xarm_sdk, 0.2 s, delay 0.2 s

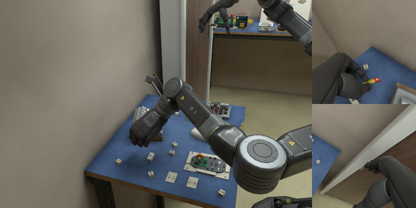R 507 -205 305, 1 0 -100, 100 -10 1, 96, tips 15 -12 123, 21 106 124, 4 106 125, -13 107 122, -28 104 102. L 666 293 60, 39 -17 -91, -39 -92 0, 0, tips 15 -36 125, 16 -55 126, 7 -44 67, -10 -42 59, -22 -41 54. Base. Camera 355 844 560, 34 -80 -50, -93 -36 -5
right.set_servo_cartesian([507.5, -204.5, 305.2, 179.7, 0.1, 84.3])
right.set_gripper_position(850)
right.move_thumb(15.0, -12.0, 123.1)
right.move_index(21.1, 105.6, 124.2)
right.move_middle(4.0, 106.3, 125.3)
right.move_ring(-12.5, 106.7, 121.6)
right.move_little(-28.1, 104.4, 102.2)
left.set_servo_cartesian([665.5, 292.6, 60.3, 180.0, -25.2, -22.8])
left.set_gripper_position(0)
left.move_thumb(15.5, -35.9, 124.8)
left.move_index(16.1, -55.3, 125.6)
left.move_middle(6.6, -43.8, 66.8)
left.move_ring(-9.8, -41.6, 59.2)
left.move_little(-21.7, -40.9, 53.5)
base.move(0.0, 0.0, 0.0)

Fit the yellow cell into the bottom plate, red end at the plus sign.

right.set_servo_cartesian([507.1, -203.4, 305.5, 179.7, 0.1, 84.3])
left.set_servo_cartesian([565.2, 291.3, 68.0, 180.1, -25.0, -49.9])
left.move_thumb(16.0, -41.3, 123.5)
left.move_index(16.5, -49.9, 123.9)
left.move_middle(6.6, -43.7, 67.3)
left.move_ring(-9.8, -41.7, 59.7)
left.move_little(-20.7, -40.7, 54.2)
